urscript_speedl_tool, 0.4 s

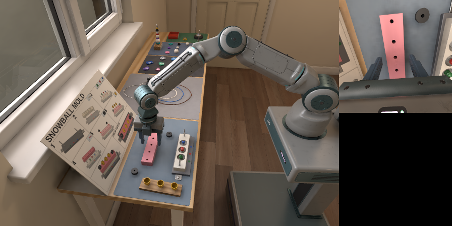R -95 693 643, 0 100 -1, 99 0 -16, 60. Base. Camera 740, -2 64 76, 100 3 0

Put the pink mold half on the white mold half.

speedl(in_tool([0.002, -0.002, 0.051, 0.00, 0.00, 0.00]), a=5)
rq_move(117)
set_base([0.000, 0.000, 0.000])
